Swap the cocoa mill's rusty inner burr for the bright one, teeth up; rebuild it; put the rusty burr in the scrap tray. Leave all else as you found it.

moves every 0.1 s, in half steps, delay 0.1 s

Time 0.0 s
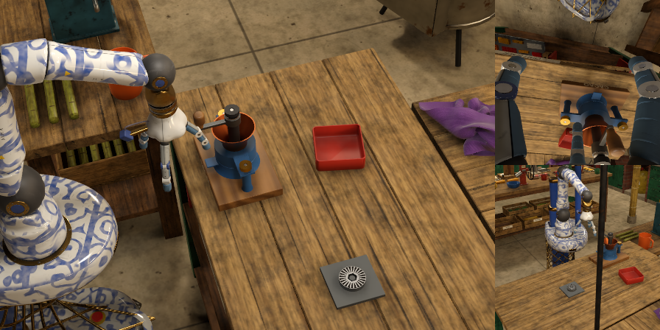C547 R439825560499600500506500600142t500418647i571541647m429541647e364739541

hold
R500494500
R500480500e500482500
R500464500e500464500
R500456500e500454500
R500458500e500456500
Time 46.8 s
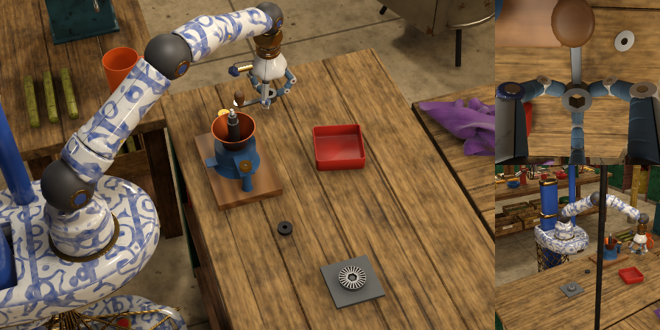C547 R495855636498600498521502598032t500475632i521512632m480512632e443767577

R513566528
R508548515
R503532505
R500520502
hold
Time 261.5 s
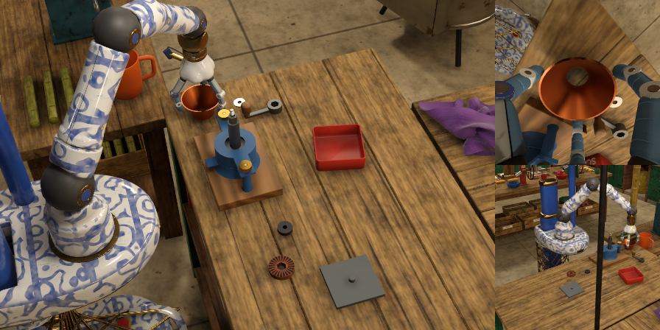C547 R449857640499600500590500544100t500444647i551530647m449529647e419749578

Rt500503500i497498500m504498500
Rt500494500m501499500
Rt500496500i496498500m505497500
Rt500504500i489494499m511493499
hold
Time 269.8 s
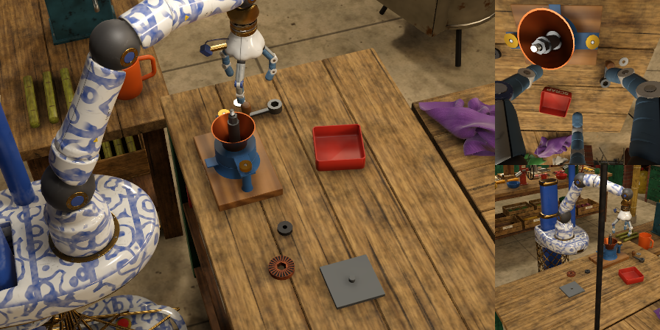C547 R482815610498600498521503598091t500441647i543525646m455526647e424740556

R524526548t500509500i490494489m510494492
R522528548t500509500i496498494m511494488
R522532546t500511496i497498494m504498494
R521534544t500512491i498499496m503498494
R520536540503500497500t500512488i498499497
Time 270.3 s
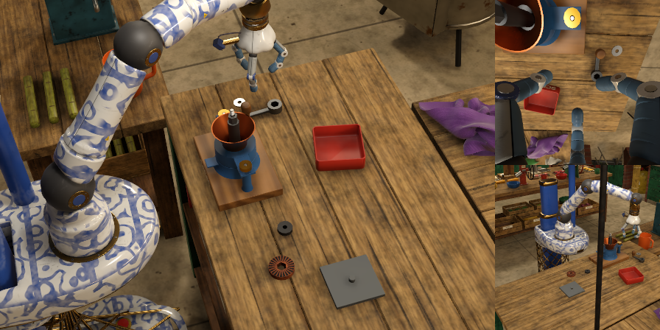C547 R488822623498600498521502598060t500455646i530517636m470517636e433749566

R520540538t500508495i497498498m503498497
R517542537t500498501i499500500m501500499
R517544535t500499499i501500500
R516546531t500502498i499500500m501500500
R513550528t500500499i501500500m499500500
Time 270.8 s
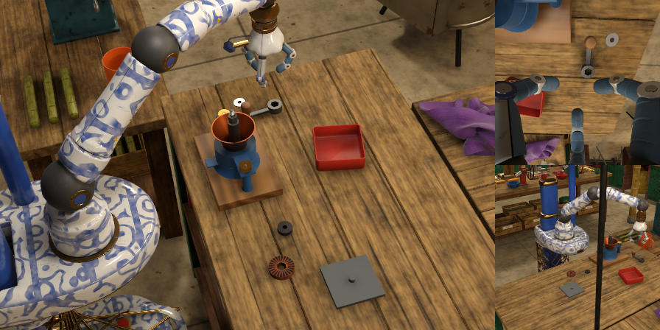C547 R493832633499600499521501598050t500464638i527516633m472516633e439760574

R510552524t500502497
R512554522
R511556518502500500500t500501498
R508558515
R505556511
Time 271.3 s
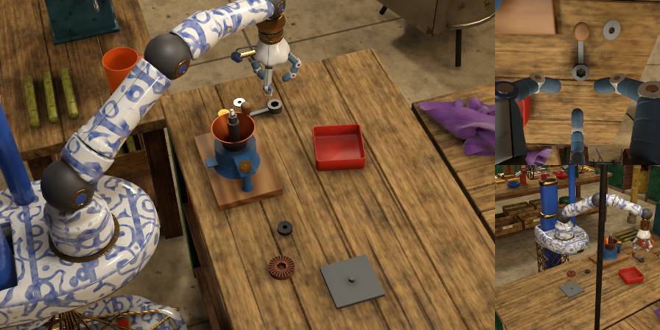C547 R497847639499600499521501598049t500468633i528516633m472516633e443770580

R504554507501500498500
R501546504
R500532502
hold
hold
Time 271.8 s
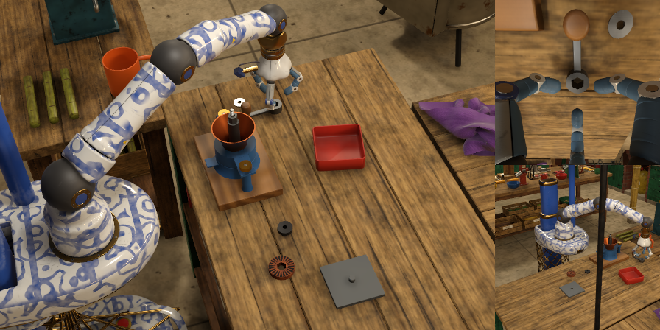C547 R497860641500600500521500598049t500467633i528516633m472516633e445775583

hold
hold
R500512500
R498524499
R498532499
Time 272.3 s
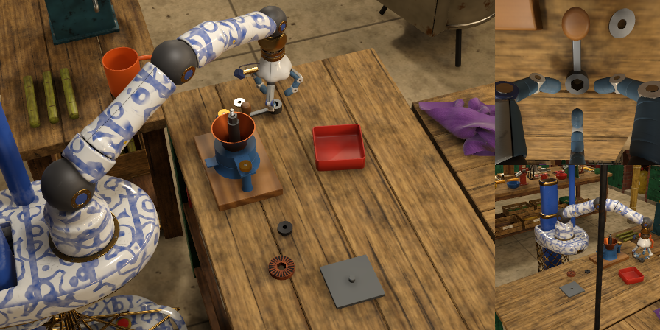C547 R497861641500600500521500598049t500467633i528516633m472516633e445775583

R500534498t500502499i497499500m503499500
R500530500t500505499i495498500m505497500
R500522500
R500510500i495497500m505497500
R500502500i495497500m505498500
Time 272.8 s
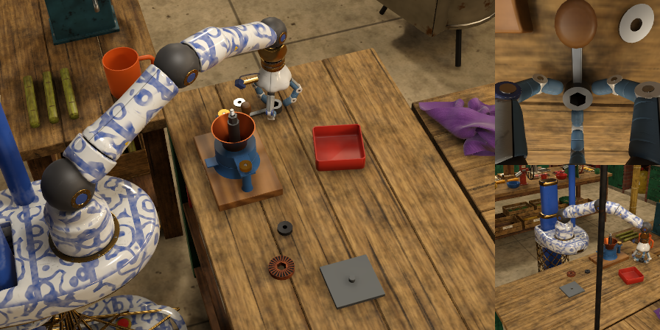C547 R497869641500600500521500598041t500471633i524514633m475514633e446778584

Rt500505500i495497500m505498500
Ri500500499m501500499
Rt500502498i496497497m504497497
Rt500506496i488493493m511493493
R500498500t500511493i482489488m517489488
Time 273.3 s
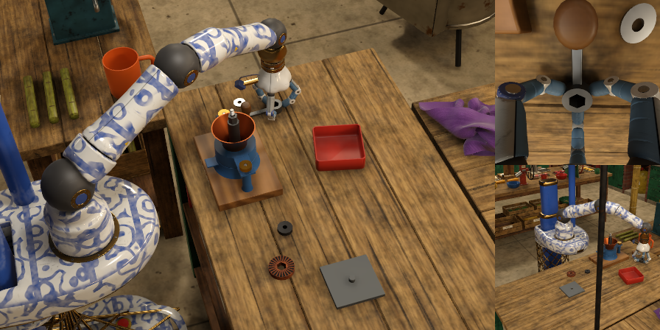C547 R497869641500600500521500598035t500474633i522513633m479513633e446778584

R500488500t500513493i482490488m518490488
R500472498
R492446485500498502500
R486426470
R478412454499498502500
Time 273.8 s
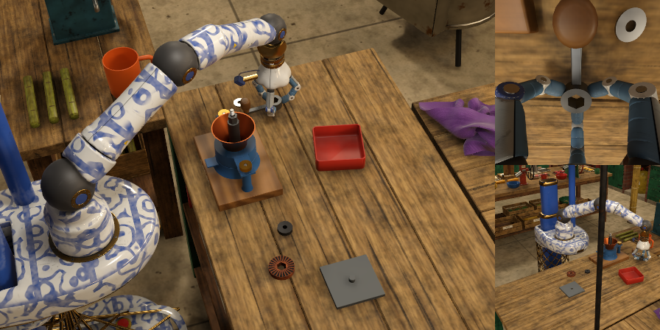C547 R497863640500600500520500598032t500474632i520512632m480512632e445775582

R473410441499498502500
R469410432499496502500
R466414428497494503500
R463416427497494505500
R462420423497494505500
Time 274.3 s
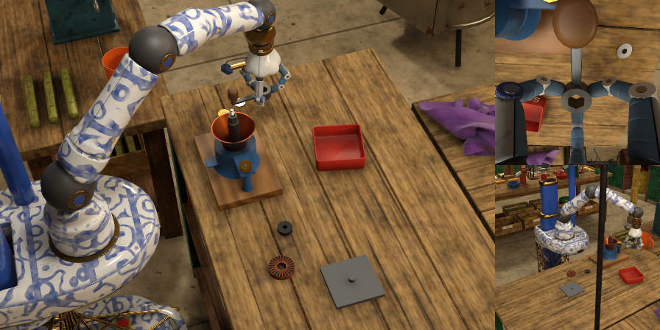C547 R489841625499600500517500599032t500474632i520512632m480512632e436754568

R463422418497494505500
R461424417497494505500
R461428417
R461436417499496504500
R464454422
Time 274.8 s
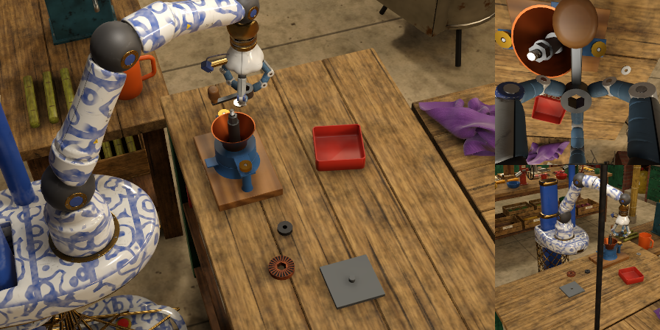C547 R479820604497600499512501599032t500474632i520512632m480512632e422738552

R469474435497498503500
R480498460
R491516480
R498516492
hold
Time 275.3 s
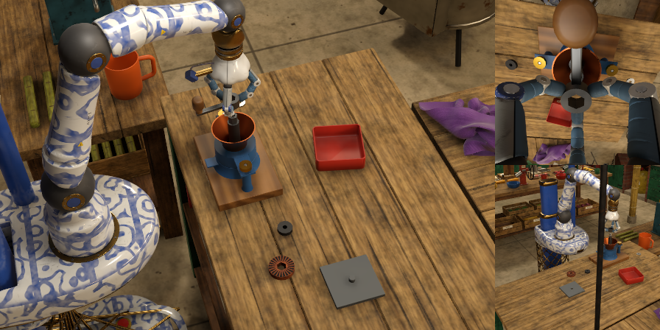C547 R472816590496600499511502599032t500474632i520512632m480512632e411733545

hold
hold
R500508502
R501518504
R501522504
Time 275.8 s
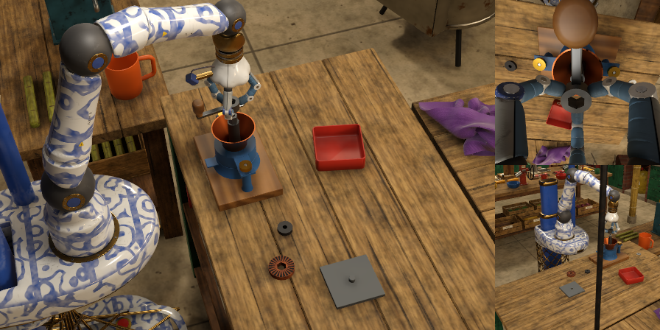C547 R472818590495600498511502599032t500474632i520512632m480512632e412733545

R499522502500500498500
R498516499507500494500
R497512497514500490500
R496508493517500487500
R497506495516502488500
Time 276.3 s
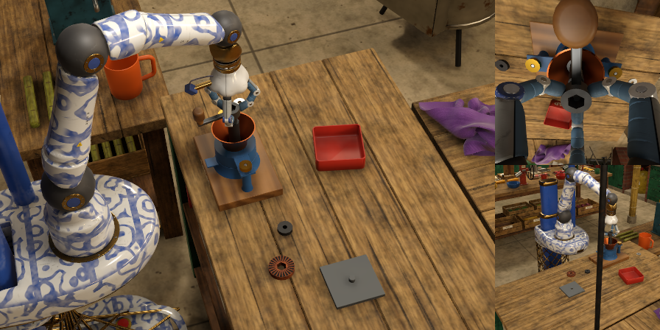C547 R472823590500600504511496599032t500474632i520512632m480512632e410732544

R499504496511502493500
R500504500503500497500
R502502501
R503500503
R503500505
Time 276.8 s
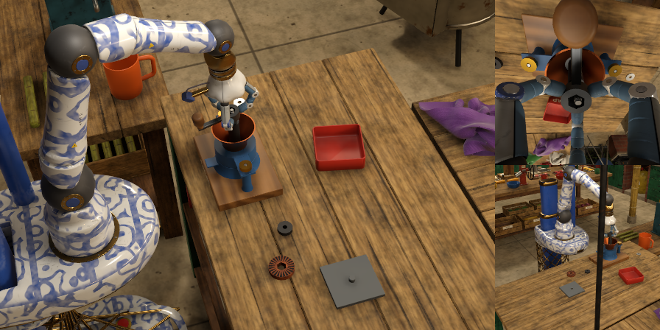C547 R472824590505599510511489599032t500474632i520512632m480512632e406731542

R503500505t500513493i483490489m517491489
R503500505499500502500
R504500507497500503500
R506502507493500506500
R506502507489500507500
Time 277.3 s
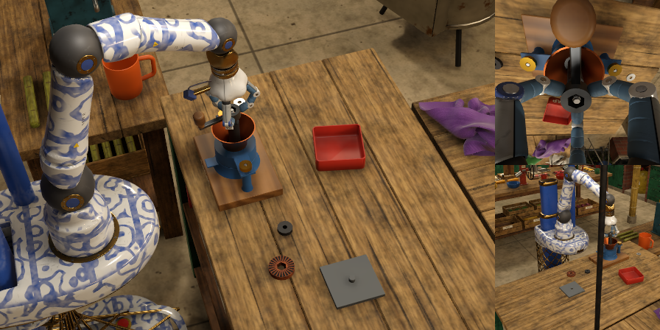C547 R473824591503600508511491599032t500474632i520511632m480511632e408732543

R503502505487500507500
R503502503487498507500
R500502502492498508500
R500502500493500506500
hold
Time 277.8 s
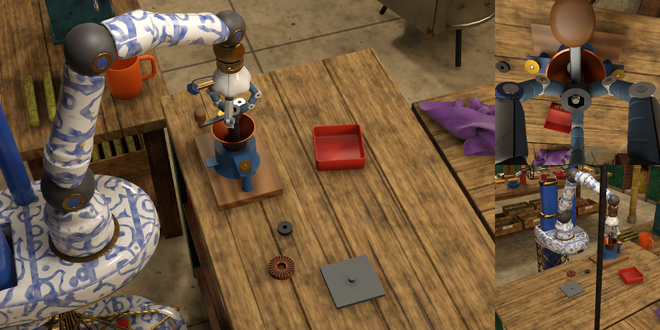C547 R473825591496600499511502599032t500474632i520511632m480511632e414734546

hold
hold
R498506499
R498514499
R498518499
R500516500
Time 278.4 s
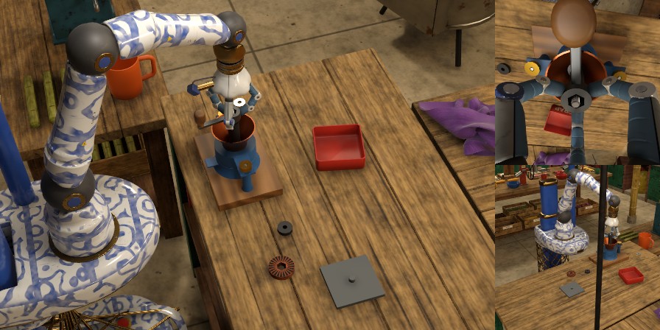C547 R472826591496600497511503599032t500474632i520511632m480512632e415734546

R500508500
hold
hold
Rt500510494i486493492m513493493
Rt500504498i495498498m505497498
Rt500499500i501500500m499500500
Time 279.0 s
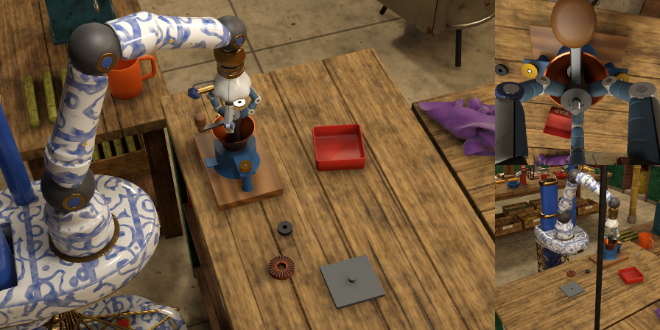C547 R472829591496600497511503599032t500474632i520511632m480512632e415734547

Rt500498500i501500500
Rt500498500i501500500m499501500
Rt500498500i501501500m498501500
Rt500495500i506503499m494504499
Rt500495502i506504500m493504500
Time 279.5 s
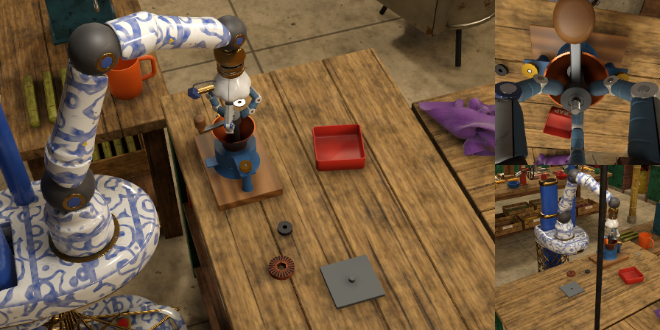C547 R472828591496600497511503599037t500471632i522512633m478513633e415734547

Rt500498501m495503501
Rm498501501
R500498500
R500488500
R500474498
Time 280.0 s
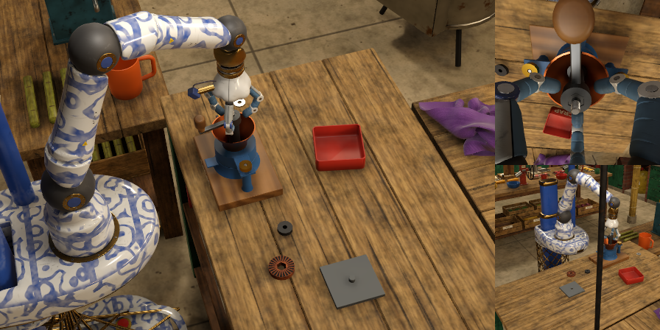C547 R472828591496600497511503599049t500467633i528516633m472516633e415734547

R500456498
R500444502t500503500i498499500m502499500
R499442511t500504499i495497498m505497498
R499454523t500502499i498499499m502499499
R500478543t500503498i495497498m505497498
